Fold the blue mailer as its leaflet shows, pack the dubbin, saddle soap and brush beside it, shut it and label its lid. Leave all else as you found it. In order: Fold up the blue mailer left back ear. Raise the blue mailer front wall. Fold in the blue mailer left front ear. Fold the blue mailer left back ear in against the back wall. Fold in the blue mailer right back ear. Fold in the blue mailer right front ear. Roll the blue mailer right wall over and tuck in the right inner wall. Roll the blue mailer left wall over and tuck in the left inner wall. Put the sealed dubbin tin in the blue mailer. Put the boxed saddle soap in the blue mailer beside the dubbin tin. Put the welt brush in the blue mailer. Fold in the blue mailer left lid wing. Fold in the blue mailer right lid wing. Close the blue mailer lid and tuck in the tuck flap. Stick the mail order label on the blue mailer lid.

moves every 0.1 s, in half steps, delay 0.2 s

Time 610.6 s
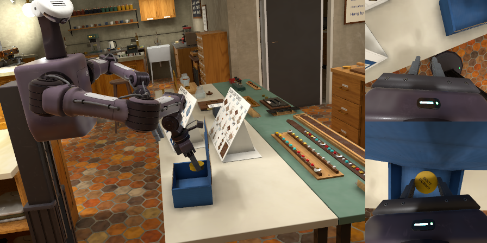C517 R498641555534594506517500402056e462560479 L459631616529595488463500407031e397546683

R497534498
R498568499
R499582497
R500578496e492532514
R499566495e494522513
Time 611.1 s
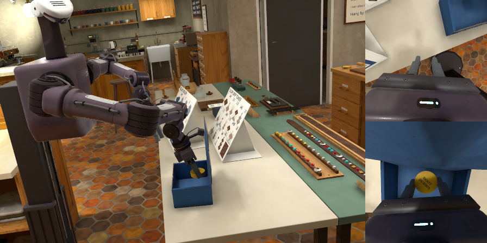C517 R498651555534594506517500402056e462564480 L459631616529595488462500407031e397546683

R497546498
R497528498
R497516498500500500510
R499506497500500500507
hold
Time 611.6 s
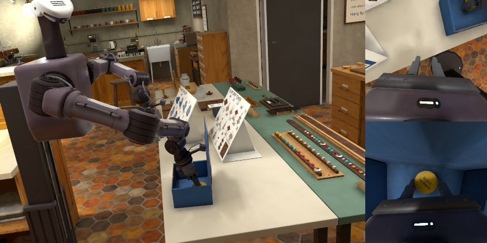C517 R498665554534594506517500401056e460570482 L459631616529595488462500407031e397546683

hold
R498494499
R498470499
R497442498
R499428497
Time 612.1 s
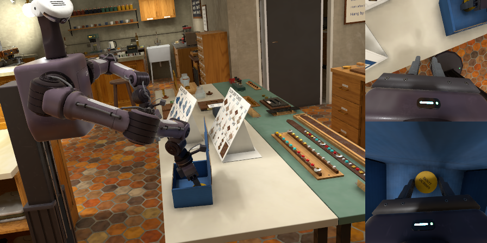C517 R498665554534594506517500402063e460571482 L459631616529595488462500407031e397546683

R498426499
R498424499e510466499
R494430491e509464494
R477450460499496502500e497472458
R460472427499490502500
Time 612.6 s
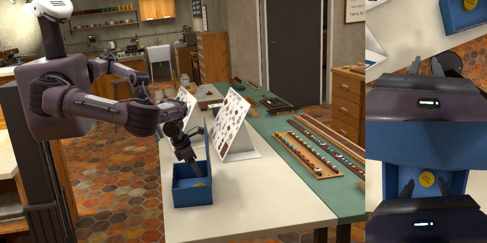C517 R498645554534594506517500402063e462563479 L459631616529595488462500407031e397546683

R453480408500486500500
R449482406500486500500
R450482409499486502500
R451482412498486503500
R452482413499486502500e432474412
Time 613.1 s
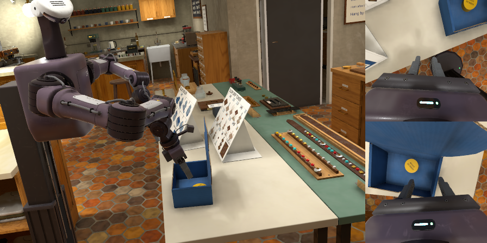C517 R487638534533594509527499404063e455558459 L459631616529595488462500407031e397546683

R451484412499486502500
R451484412501486503500
R450482409501486503500
R450482409499486502500
R455484416499488502500
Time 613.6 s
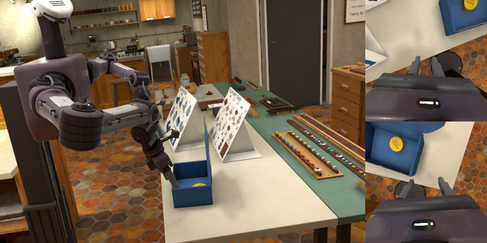C517 R474633510529595513540500409063e433552435 L459631616529595488462500407031e397546683

R472490450
R489496484500498500500
R500500500
hold
hold
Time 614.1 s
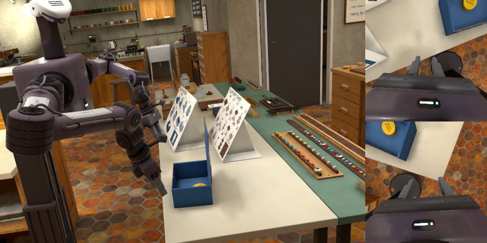C517 R466630496528595515547500412063e410547424 L459631616529595488462500407031e397546683

hold
L494496499
R495498497 L494496499
L496498500
hold
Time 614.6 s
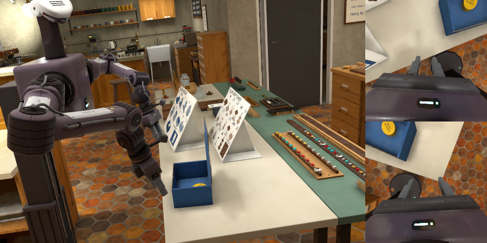C517 R466631496528595515547500412063e410547424 L459631616529595488462500407031e397546683

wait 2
B500502500
B500505500
B500509500
B500512500
B500515500
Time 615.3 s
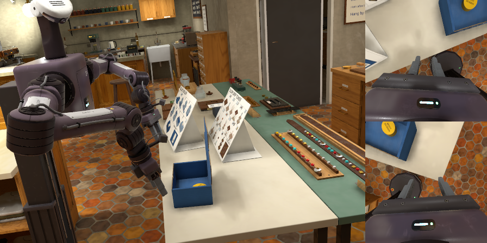C517 R466631496528595515547500412063e410547424 L458631616529595489462500407031e397546684

B500518500
B500521500
B500524501
B500527501
B500530500
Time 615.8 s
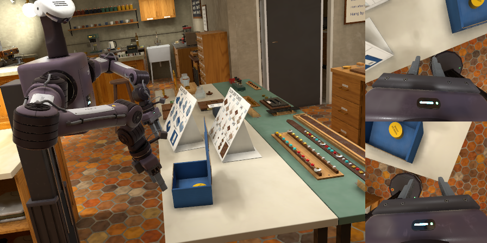C517 R465631505528595515547500412063e409547433 L458631625529595489462500407031e397546692

B500533500
B500536500
B500538501
B500541501
B500544501
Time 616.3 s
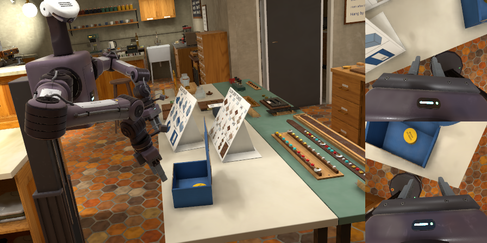C517 R464631523528595515547500412063e409547450 L457631642529595489463500407031e396546710

B500546500
B500548500
B499551500
B499554501
B500555501
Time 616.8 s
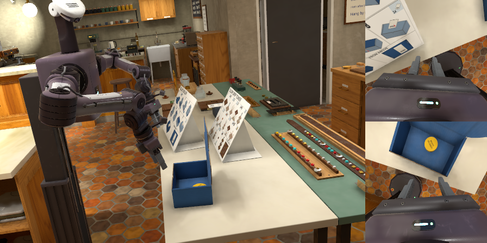C517 R463631547528595515547500412063e408547475 L456631667529595489463500407031e394546734

B500557501
B500558501
B500560501
B500562501
B500564500
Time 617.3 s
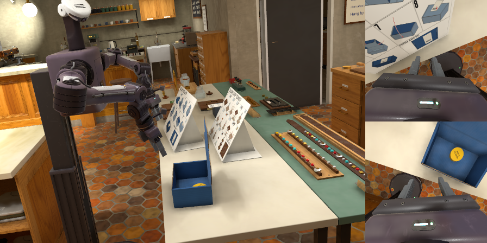C517 R462631578528595515547500412063e406547506 L454631698529595489463500407031e392546765

B500565500
B500566501
B500567501
B500568501
B499568501
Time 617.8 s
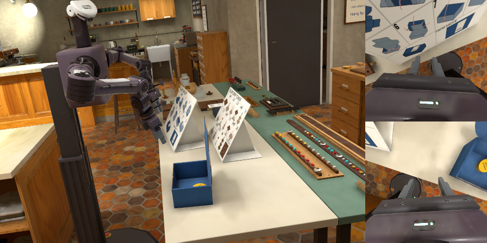C517 R460631614528595515548500412063e405547541 L451631734529595489463500407031e389546800

B499569501
B500569501
B500570501
B500570501
B500570500
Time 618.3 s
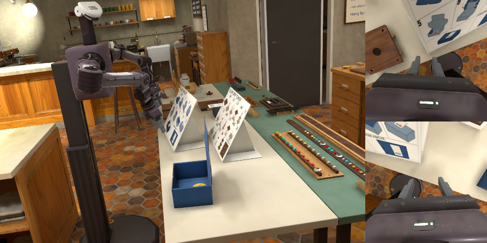C517 R457631652528595515548500412063e403547579 L449631772529595489464500407031e387546838

B500570500
B500570501
B500569501
B500568501
R498500499 B499568501
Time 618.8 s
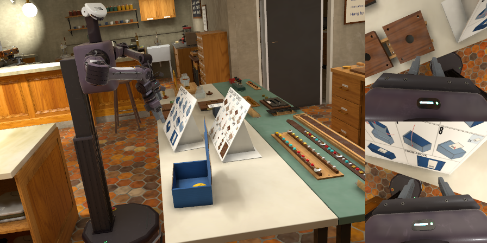C517 R455631691528595515548500412063e400547617 L446631810529595489464500407031e384546877

B499567501
B500566501
B500565501
B500563501
B500562500
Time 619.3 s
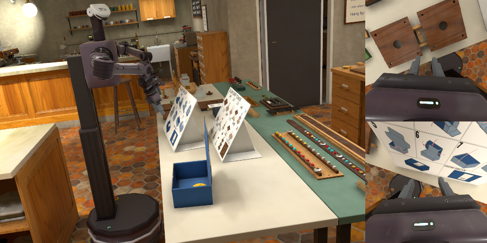C517 R453631728528595515548500413063e398547655 L443631848529595489464500407031e381546914

B500560500
B500559501
B500557501
B500555501
B500553500
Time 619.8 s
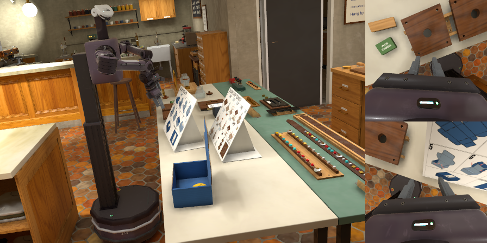C517 R451631762527595515549500413063e396547689 L441631882529595489464500407031e378546948

B500551501
B500549501
B500546501
B500544500
B499541500
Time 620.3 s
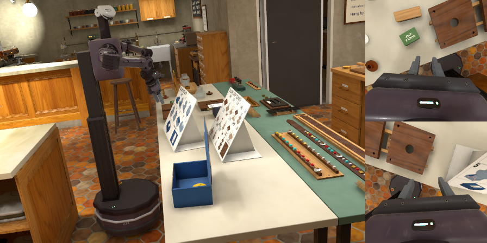C517 R449631792527595515549500413063e395547718 L439631911529595489465500406031e376546977

B499539500
B500536501
B500533501
B500530500
B500527500
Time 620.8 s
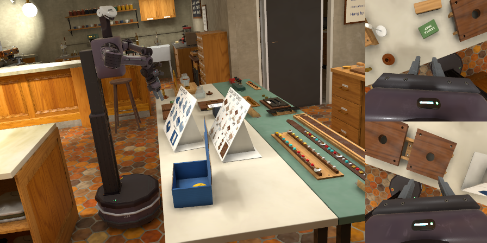C517 R447631814527595515549500413063e393547740 L437631934529595489465500406031e374546999

L498498496 B500524500
B500521500
B500518500
B500515500
B500512500
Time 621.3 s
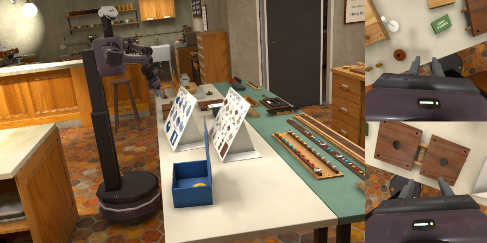C517 R446631829527595515549500413063e392547754 L436631948529595489465500406031e373546999

B500509500
B500505500
hold
hold
R521506522500480500500 L517512475500518500540
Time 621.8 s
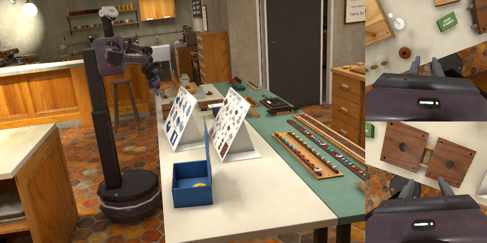C517 R445631835527595515549500413063e392547760 L435631954529595489465500406031e372546999

R545514553499460502500 L537526455502538501540
R558518566497452501500 L547532449502546501540
R558518566497452501500 L547532449502544501540
R552514564500452500500 L541530448502544501540
R549512562500452500500 L538528446500544500533
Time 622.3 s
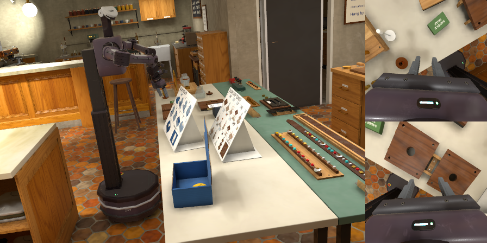C517 R454633843522595520569500427063e405550765 L442635946525595484445500417031e384548999

R549512562498452499500 L539528447500544500500
R553514563498452499500e572504570 L541530448500544500500e574510456
R555516564500452500500e567500574 L543530449502544501500
R555516564500454500500 L545530450502544501500
R553516563497454501500 L543530449500544500500
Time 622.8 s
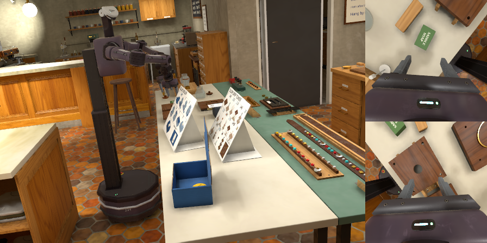C517 R469638861510596527594500466063e424554781 L454644931515596476415500447078e404553999

R547512557498456499500 L539526451500542500500
R528506535501472498500 L520514470501526498500
L503502490
R497496498
hold
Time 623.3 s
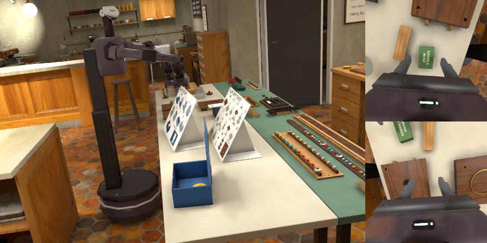C517 R483642876498596528600500504063e438554801 L465652919505596473402500481078e419556993

R498498499498500499500
hold
L502502501
L502502504
hold
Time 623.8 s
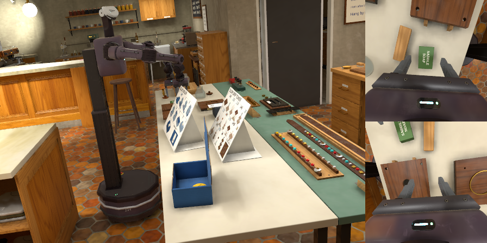C517 R483642876499596528600500504063e438554801 L464652919506596473402500481078e419556993

hold
hold
hold
L496518502500500500495
L493538503
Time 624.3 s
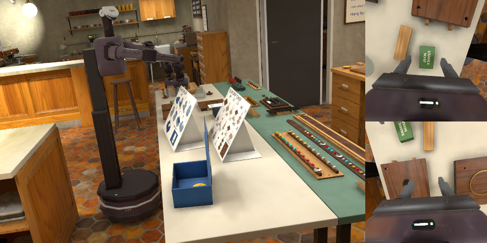C517 R483642876499596528600500504063e438554801 L465652919506596473402500481078e419556993

L491546504
L492542505500500500500
L493538503e508512486
L497534501e509512485
L498522499
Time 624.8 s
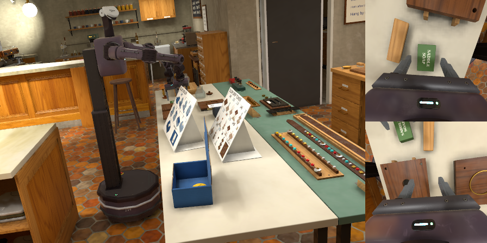C517 R483642876499596528600500504063e438554801 L464661920505596473402500481078e419560992

L497512501500500500495
L497504501500500500495
L497500501500500500495
L498498499500500500495
L498498499500500500495
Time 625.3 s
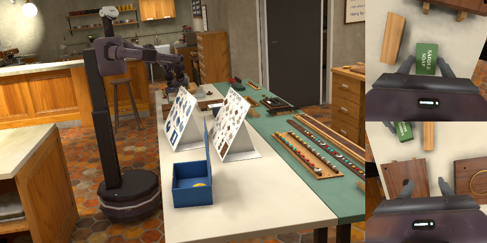C517 R483642876499596528600500504063e438554801 L464667921505596473402500481068e419562990

L498498499500500500495
L498498499500500500495
L497498501500500500495
L497498501500500500495
L497500501500500500495
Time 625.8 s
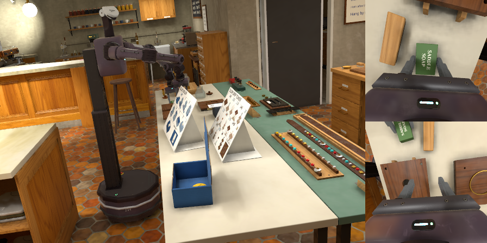C517 R483642875499596528600500504063e438554801 L464667921505596473402500481055e420562990

hold
L498500499500500500495
L498498499
L498488499
L498476499
L497464501
L496454502500498500500
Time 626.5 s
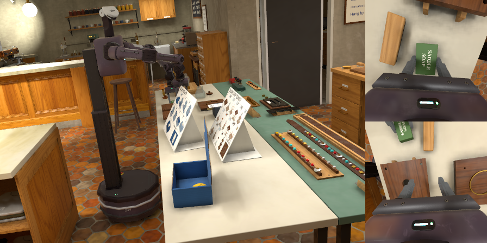C517 R483642876499596528600500504063e438554801 L464666921505596473402499481051e419562990

L495440504498482499500
R497500505 L488430512498464499500
R499508537500502500500 L473434528498456499500
R503518572500506500500 L460446546498456499500e448476550
R505522587500506500500 L454458556498456499500
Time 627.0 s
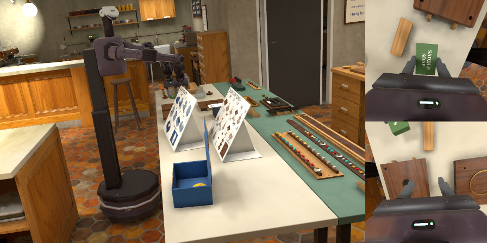C517 R483642877499596528600500504063e439554804 L462650923510596474407500464051e413556999

R504522589500506500500 L452462560498456499500
R505520587500506500500 L450466559500456500500
R505520585500506500500e508512591 L450466556500456500500
R506520583501506498500e505512596 L450466556500456500500
R504518578501506498500e498512592 L451466557500456500500
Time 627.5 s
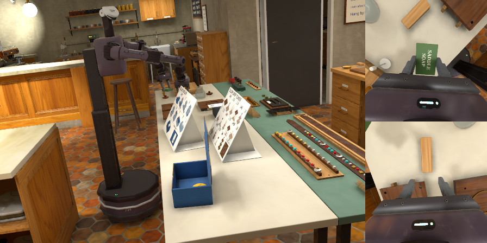C517 R485648898500596528600501499063e444559821 L451641937520596478427500432051e397551999

R500510547 L452466555498456499500
R497502512 L454468552498460499500
L469480528500474500500
R499498495 L490492505
hold
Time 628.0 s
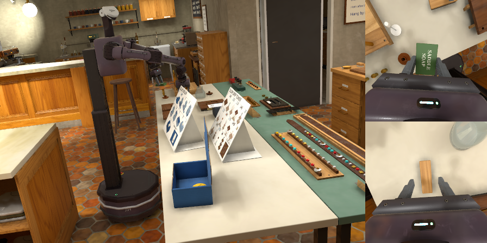C517 R486652914501596528600500495063e444561838 L438632953528595487461499408051e375547999

hold
hold
hold
L493496496
R497496498 L493496496
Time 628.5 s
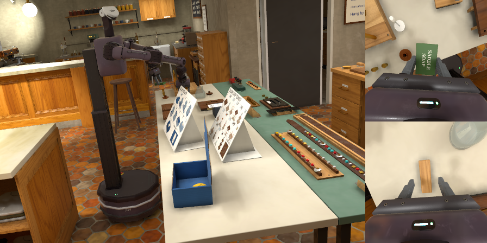C517 R487652914501596528600500495063e444561838 L438631954528595489465499406051e374547999

hold
hold
R497498498
L497498498
R497506498500500500495
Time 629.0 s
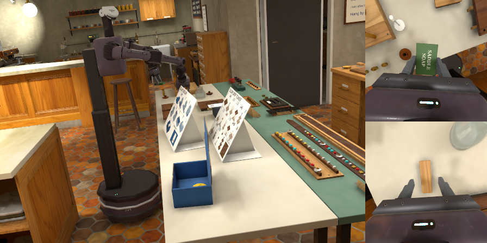C517 R487652914501596528600500495063e444561838 L437631954528595489465499406051e373547999

R496540495498502499500
R492570493498504499500
R495564497
R498540496501500498495
R497520498
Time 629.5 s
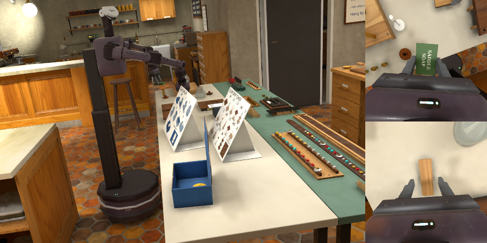C517 R486660914501596527600500494058e442565840 L437631954528595489465499406051e373547999

R498510496500500500496
hold
hold
R497498498500500500495
hold
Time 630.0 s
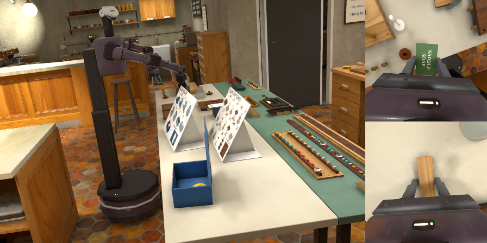C517 R486667914502596527600500494049e441568843 L437631954528595489465499406051e373547999

R497498498501502498495
hold
R498498496500500500495
hold
hold
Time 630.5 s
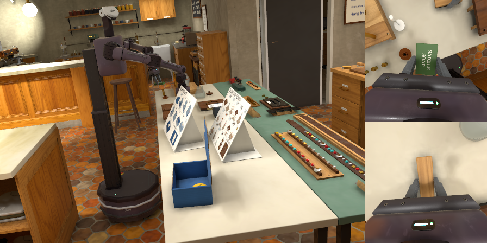C517 R486667914502596527600499493039e441569842 L437631954528595489465499406051e373547999

R498490499
R498480496500500500495
R498468496
R498460496
R492446490500508500500
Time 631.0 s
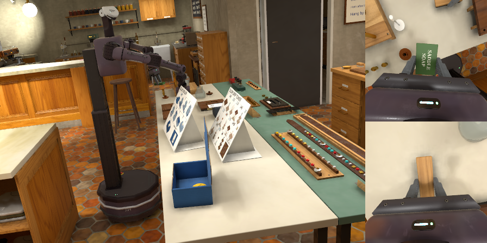C517 R486665914502596527600500494037e441568841 L437631954528595489465499406051e373547999

R487428478502520501500
R478430456502526501500e507474423
R465448430501528498500e501482407
R456468415501528498500e488494397
R454476411502528501500e479500400
